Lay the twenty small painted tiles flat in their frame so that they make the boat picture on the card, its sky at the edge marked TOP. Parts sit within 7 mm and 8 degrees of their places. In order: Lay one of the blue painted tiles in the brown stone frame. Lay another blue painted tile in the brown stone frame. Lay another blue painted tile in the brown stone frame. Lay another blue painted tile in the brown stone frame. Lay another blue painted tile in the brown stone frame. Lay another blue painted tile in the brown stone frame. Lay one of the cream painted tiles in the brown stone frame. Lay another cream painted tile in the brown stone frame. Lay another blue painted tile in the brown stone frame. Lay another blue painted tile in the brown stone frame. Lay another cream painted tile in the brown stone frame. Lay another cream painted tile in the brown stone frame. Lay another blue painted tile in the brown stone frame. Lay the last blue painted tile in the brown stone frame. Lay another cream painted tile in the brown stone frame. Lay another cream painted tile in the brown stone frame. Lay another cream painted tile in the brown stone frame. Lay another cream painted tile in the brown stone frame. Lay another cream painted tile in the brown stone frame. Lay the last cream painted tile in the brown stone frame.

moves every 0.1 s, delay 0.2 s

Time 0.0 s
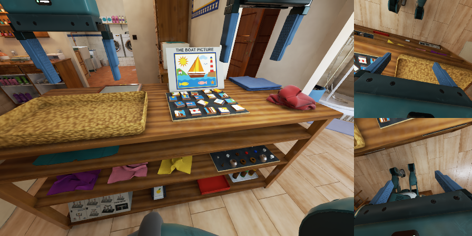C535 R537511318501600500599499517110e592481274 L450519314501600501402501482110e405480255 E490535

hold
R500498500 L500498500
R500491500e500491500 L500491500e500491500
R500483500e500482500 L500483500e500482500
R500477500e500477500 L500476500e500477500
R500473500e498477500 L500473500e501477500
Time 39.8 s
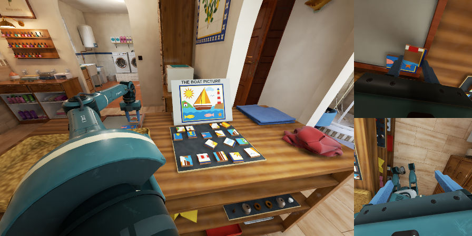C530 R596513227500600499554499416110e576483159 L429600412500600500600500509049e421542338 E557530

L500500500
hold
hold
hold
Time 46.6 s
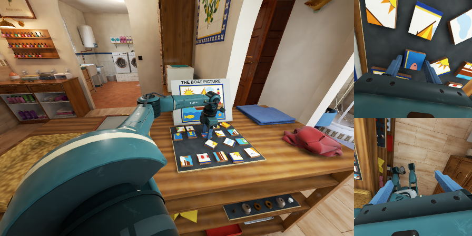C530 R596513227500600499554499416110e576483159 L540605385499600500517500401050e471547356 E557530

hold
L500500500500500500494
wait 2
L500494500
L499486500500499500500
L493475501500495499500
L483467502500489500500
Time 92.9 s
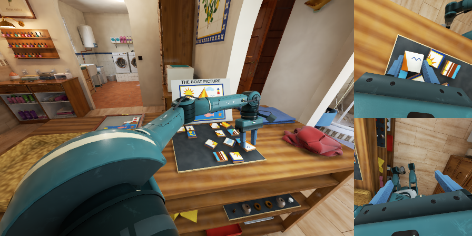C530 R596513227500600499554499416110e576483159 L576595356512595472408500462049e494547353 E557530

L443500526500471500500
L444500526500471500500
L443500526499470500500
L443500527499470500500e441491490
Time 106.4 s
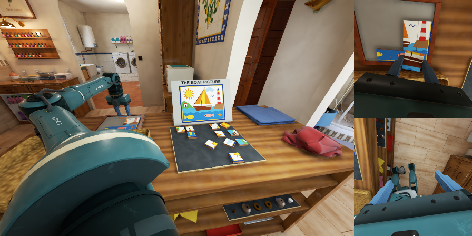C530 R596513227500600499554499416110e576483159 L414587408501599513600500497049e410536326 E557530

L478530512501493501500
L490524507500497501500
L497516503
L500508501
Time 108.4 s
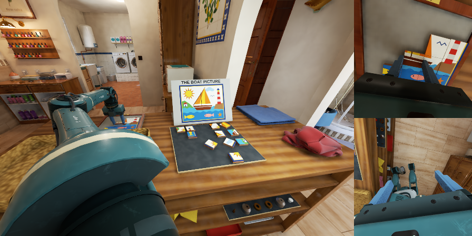C530 R596513227500600499554499416110e576483159 L403604413499599514600500509049e415540332 E557530

L501500499
hold
hold
hold
hold
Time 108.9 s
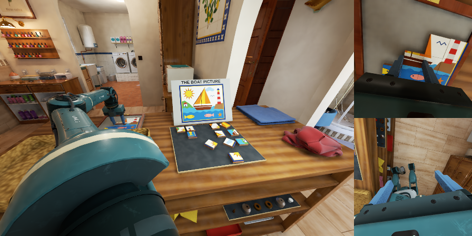C530 R596513227500600499554499416110e576483159 L403604413498599514600500509049e415540332 E557530

L501500499499500500510
L501500499499500500509
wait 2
L500497500
L500491500
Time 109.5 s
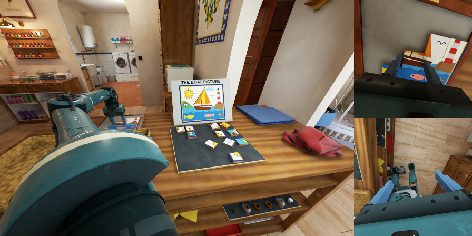C530 R596513227500600499554499416110e576483159 L404604413498599514600500509058e415540332 E557530

L507485499501502500500
L519480497501505500500
L534481496501508500500e492498490
L549487495501511500500
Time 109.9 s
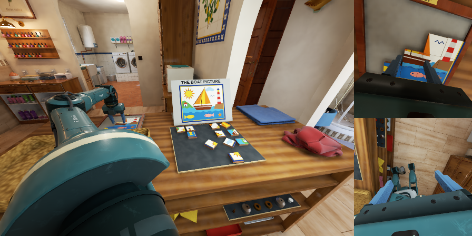C530 R596513227500600499554499416110e576483159 L406599413499599514600500507058e414538330 E557530

L559493495502514500500
L563497493502516500500
L564499492502516499500
L565500493501515499500
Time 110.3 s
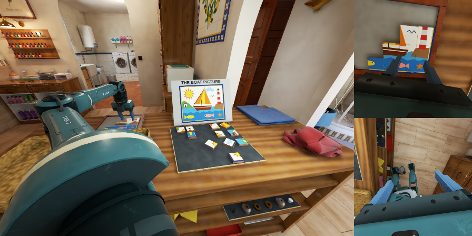C530 R596513227500600499554499416110e576483159 L427595411501599517599501489058e412538328 E557530

L565500493502515499500
L565501493502516499500
L565500493502516499500e516507517
L565500493501515499500e520509520
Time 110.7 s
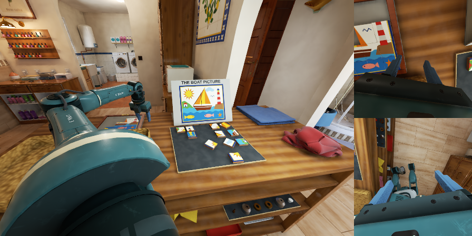C530 R596513227500600499554499416110e576483159 L454595407506598519594500467058e416538332 E557530

L565500492501515499500
L565500492502515499500
L565501492502516498500
L565500493501516498500
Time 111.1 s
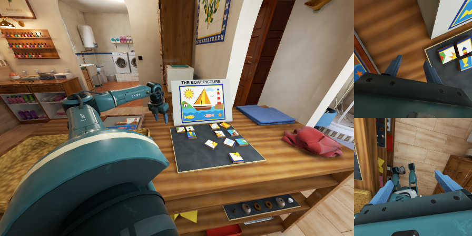C530 R596513227500600499554499416110e576483159 L482595404511598519585500447058e425541341 E557530

L565500493501515498500
L565500492502515498500
L564500492502515498500
L565500492501516498500
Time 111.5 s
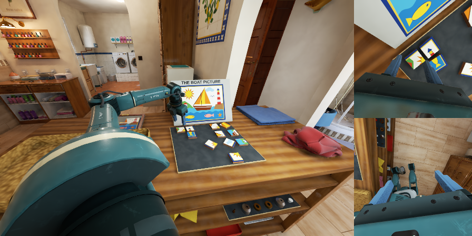C530 R596513227500600499554499416110e576483159 L509595401518597518571500429058e440544350 E557530

L565500492501516498500
L565500491501515498500
L565500491501515498500e553502507
L565500491501516498500
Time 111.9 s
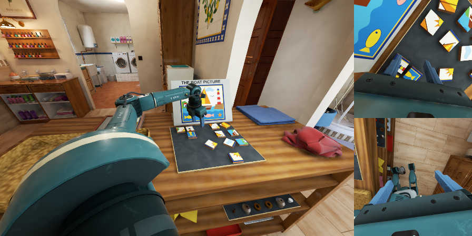C530 R596513227500600499554499416110e576483159 L537595398524596515552500415058e461548355 E557530

L564499491501516498500
L563500491501515498500
L557504492501513497500
L547509493500511498500
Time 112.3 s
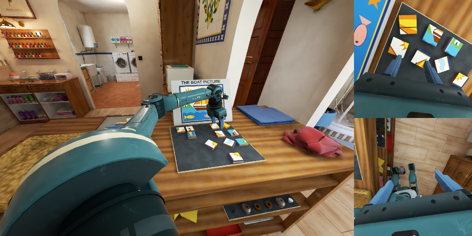C530 R596513227500600499554499416110e576483159 L564594394528595510532500405058e485548355 E557530

L531513496500507499500
L517513498501504499500
L506510500
hold
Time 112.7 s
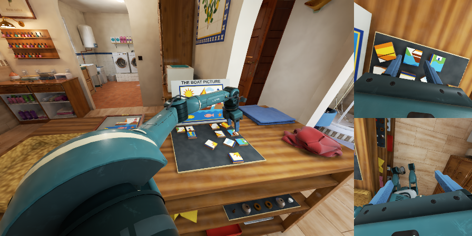C530 R596513227500600499554499416110e576483159 L582598392531595506518500402058e500550350 E557530

L500502500
hold
hold
hold
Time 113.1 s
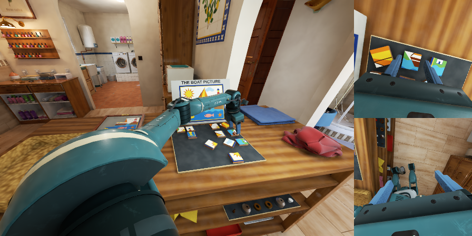C530 R596513227500600499554499416110e576483159 L583600391532595506517501402058e500550350 E557530

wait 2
L500501501
L500504501500501500500
L500508501
L500510502500502500500
L499509502
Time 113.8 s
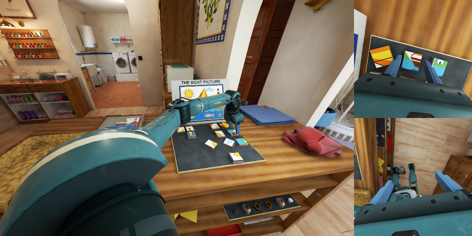C530 R596513227500600499554499416110e576483159 L582601392532595506517501401058e501551350 E557530

L500506501
L500503500
hold
hold
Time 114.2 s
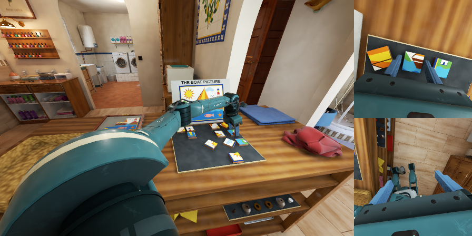C530 R596513227500600499554499416110e576483159 L582604392532595506515501401058e501552349 E557530

hold
L500500500501500500487
hold
hold
hold
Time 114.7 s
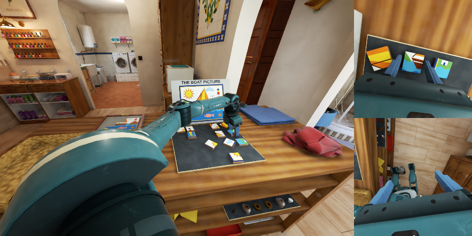C530 R596513227500600499554499416110e576483159 L582604392532595507515502401050e501552350 E557530

hold
L500500500500500500494
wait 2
L500494500499500500500
L498487500
L491477501499498500500
L479470503500495500500
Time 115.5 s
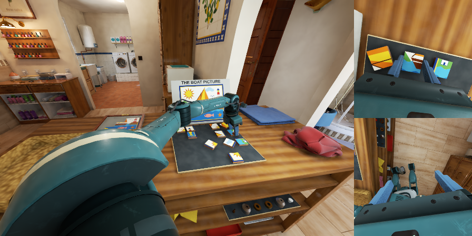C530 R596513227500600499554499416110e576483159 L582603392532595506515501401049e501551350 E557530

L462468506500491500500
L447474507500488500500
L438482508500487500500
L435489508500486500500
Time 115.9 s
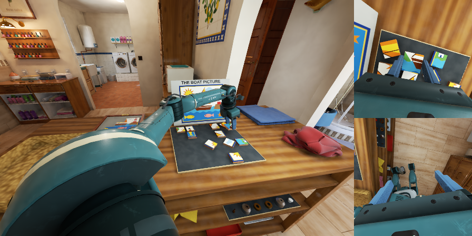C530 R596513227500600499554499416110e576483159 L571591394531595509525501403049e484547355 E557530

L434495508499485501500
L434499508499485501500
L433500508500485500500
L432500508500485500500
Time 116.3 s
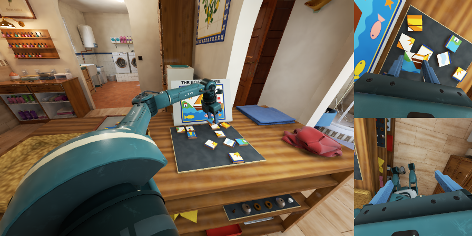C530 R596513227500600499554499416110e576483159 L544587397529595515544501410049e459546355 E557530

L433500507500485500500
L433500507500485500500
L434500508500485500500
L433500508499485501500
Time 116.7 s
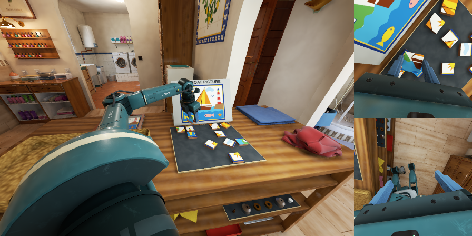C530 R596513227500600499554499416110e576483159 L516588400526594521563500422049e436543348 E557530

L434500507499485501500e463495475
L434500507500485500500
L433500507500485500500
L433500507500485501500
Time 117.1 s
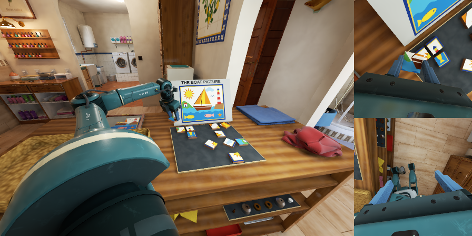C530 R596513227500600499554499416110e576483159 L487588403520594526578500438049e420540337 E557530

L434500508500485500500
L434500508500485500500e481499477
L433499507500485500500
L434499506500485501500
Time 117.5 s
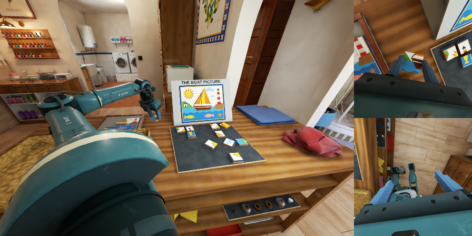C530 R596513227500600499554499416110e576483159 L459588406515594530590500457049e410538326 E557530

L433500506500485501500
L434500507500485500500e493501489
L433501507500485500500e495503492
L435502507500486500500e498501496
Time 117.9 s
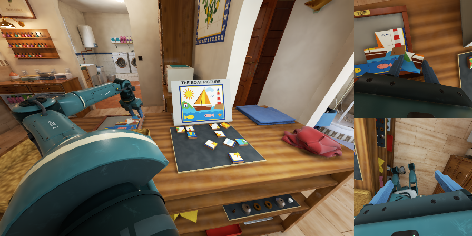C530 R596513227500600499554499416110e576483159 L431588409507595532597500477049e406538319 E557530

L435507506501486500500e499502499
L439514506501486501500e502506505
L451521505500488501500
L464525504500492501500
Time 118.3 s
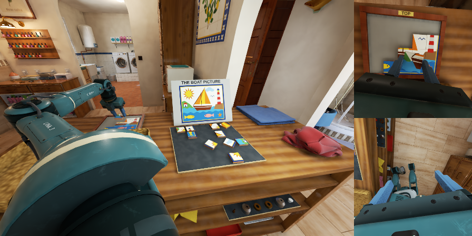C530 R596514227500600499554499416110e576483159 L403590412501594533600499498049e405540319 E557530

L480522503501496500500
L492516502501498500500
hold
L501502500
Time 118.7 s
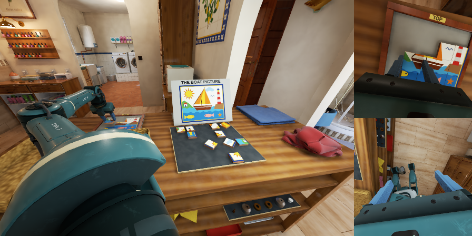C530 R596513227500600499554499416110e576483159 L390599413498594533600500508049e407542322 E557530

hold
hold
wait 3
L501502500
L501504500
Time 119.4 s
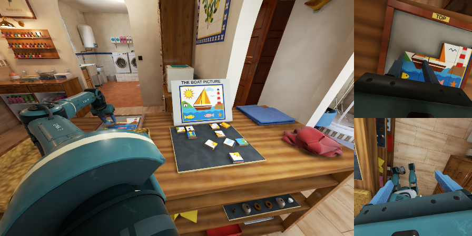C530 R596513227500600499554499416110e576483159 L390601413497594533600500509049e407542322 E557530

L501506501
L501507501499500500500
L501506500
L500504499
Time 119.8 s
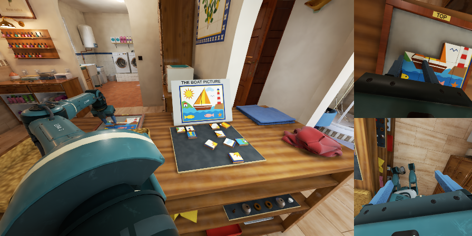C530 R596513227500600499554499416110e576483159 L390603413497594533600500509049e407543322 E557530

L500502499
hold
L501500499
L501500498
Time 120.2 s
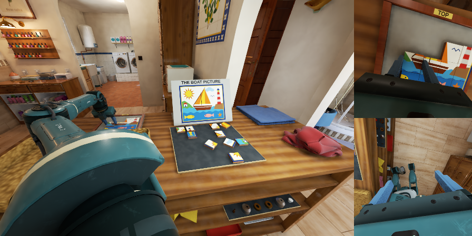C530 R596513227500600499554499416110e576483159 L391604413497595533600500509049e407543323 E557530

hold
hold
L501500500
hold
hold
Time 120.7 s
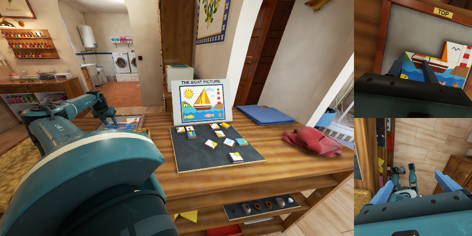C530 R596513227500600499554499416110e576483159 L391604413497595533600500509049e407543322 E557530

hold
L500500500500500500510
L500500500500500500509
hold
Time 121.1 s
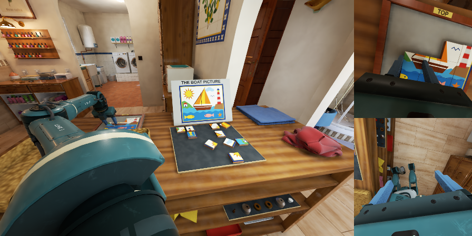C530 R596513227500600499554499416110e576483159 L391604413497595533600500509054e407543322 E557530

hold
L500497500
L500492500
L507487499500499500500
L519483499501498500500
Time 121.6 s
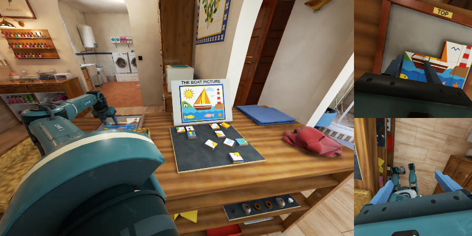C530 R596513227500600499554499416110e576483159 L391603413497595532600500509058e407543322 E557530

L534485498501497500500e495493492
L548491497501495501500e496495493
L557497497501494501500
L560500497501494500500
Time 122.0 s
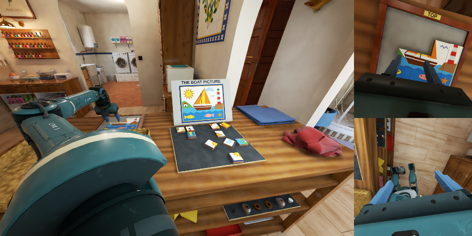C530 R596513227500600499554499416110e576483159 L401597412496594533599500512058e405540319 E557530

L561501497501495500500
L562500497502495500500
L562500496502494500500e511501516
L561500496501494500500e516504522
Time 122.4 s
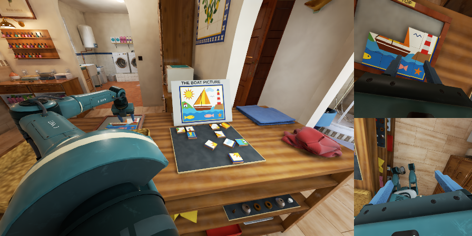C530 R596514227500600499554499416110e576483159 L427598411492593535598501520058e407537322 E557530

L562500497501494500500e519504524
L561500497501494500500e523506527
L561501496501494500500
L562500496501494500500
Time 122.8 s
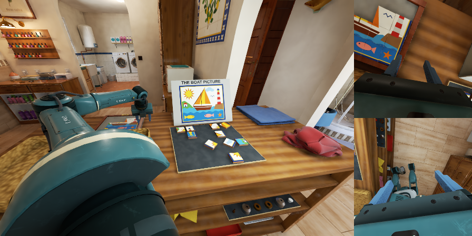C530 R596513227500600499554499416110e576483159 L453597409489593536596501528058e415538332 E557530

L562501496501494500500
L561500496501494500500
L561500496501494500500
L562500496501494500500
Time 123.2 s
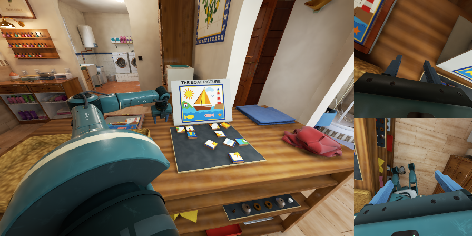C530 R596513227500600499554499416110e576483159 L479597407485592536593500537058e430542344 E557530

L562500496501494500500
L562500495501494500500
L561500495501494501500e557507514
L562500496501494501500e559504509
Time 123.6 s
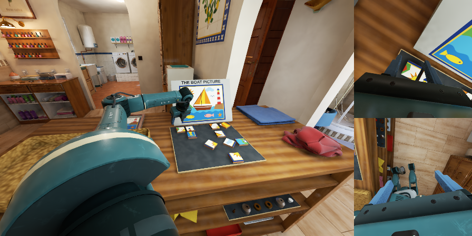C530 R596513227500600499554499416110e576483159 L505597406482591536589500545058e451547353 E557530

L562500496502495501500e563504505
L561501495501495500500e562504499
L557501495501495500500e560502494
L550501496501495500500
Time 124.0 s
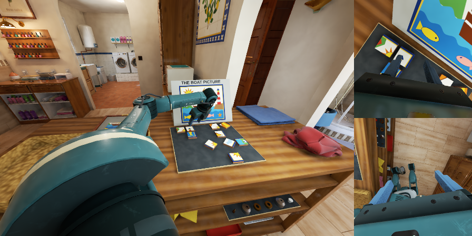C530 R596513227500600499554499416110e576483159 L531596404477590536585500552058e478549356 E557530

L539501497501496501500
L528500498
L516500499501499500500
L507500500
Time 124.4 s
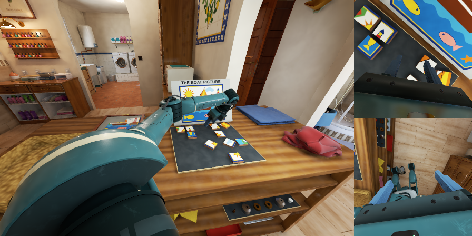C530 R596514227500600499554499416110e576483159 L551597403474590535581501558058e498549351 E557530

hold
hold
B501500500
B509498501
B524495502
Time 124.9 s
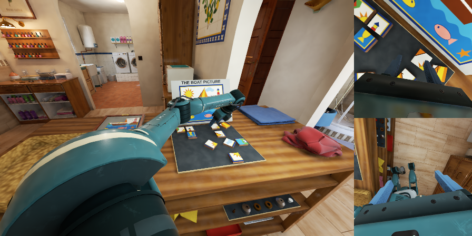C530 R596513227500600499554499416110e576483159 L554596403474590536581500559058e500549350 E557530

B539491504
B548489505
B549489505
B542491504
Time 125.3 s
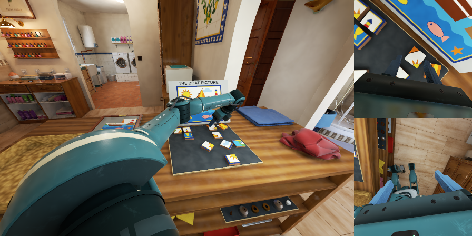C530 R596513227500600499554499416110e579483160 L554596403474590536581500559058e503549351 E557530

B528494503
hold
hold
hold
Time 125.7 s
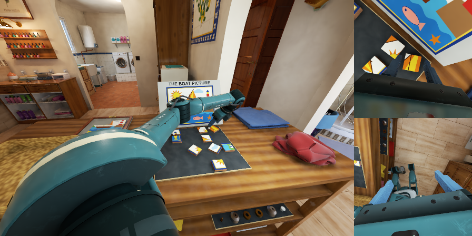C530 R596514227499600499554499416110e576483158 L553597402474590536581500559058e500549350 E557530

hold
hold
hold
hold
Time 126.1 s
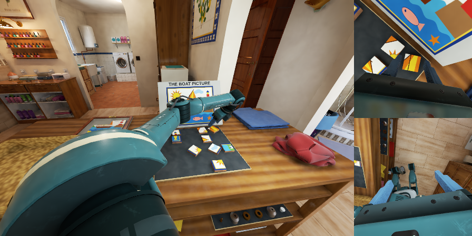C530 R596513227500600499554499416110e576483159 L553597403474590536581500559058e500549350 E557530

L500502500
L500505500
L501509500
L501511500
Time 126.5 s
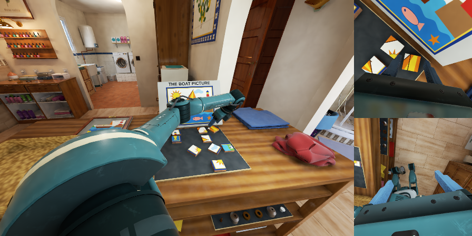C530 R596513227500600499554499416110e576483159 L554597403474590536581500559058e500549350 E557530

L501513499
L501513499
L501510500
L500506500
